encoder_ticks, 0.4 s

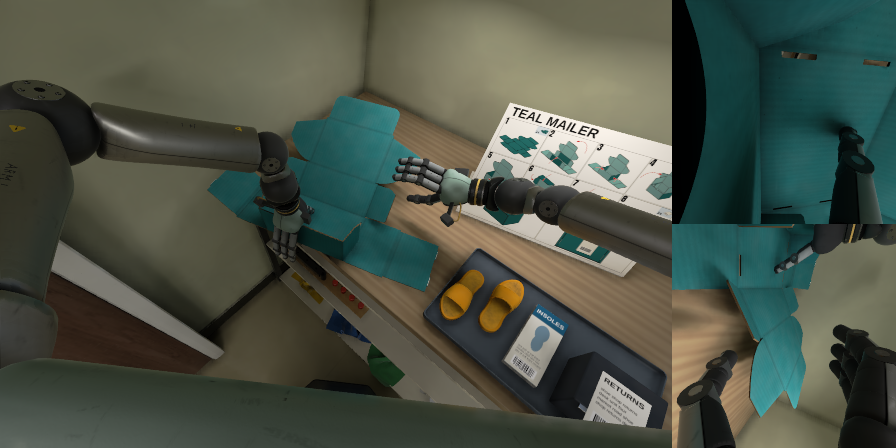R joints 65 55 -92 89 -8 28 47, 633 -124 961, 36 88 -32, -13 39 91, 110, tips 0 -65 145, 23 63 147, 0 63 147, -23 63 147. L joints 91 30 -118 97 -57 -11 -44, 547 154 836, 16 -3 -99, 93 -34 16, 126, tips 0 76 146, 23 -74 147, 0 -74 147, -23 -74 147. Torso joints 768. Base. Head 6 54. Camera 123 6 1485, 58 6 -81, 10 -99 0
2788,2675,1006,3063,1959,2365,2580,110,0,-65,145,23,63,147,0,63,147,-23,63,147,3081,2394,708,3154,1396,1927,1542,126,0,76,146,23,-74,147,0,-74,147,-23,-74,147,768,0,0,2048,2114,2668

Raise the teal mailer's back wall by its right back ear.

2764,2551,993,2903,2008,2404,2611,110,0,-65,145,23,63,147,0,63,147,-23,63,147,3073,2388,705,3145,1400,1926,1539,126,0,76,145,23,-74,147,0,-73,147,-23,-74,147,765,0,0,2048,2112,2667
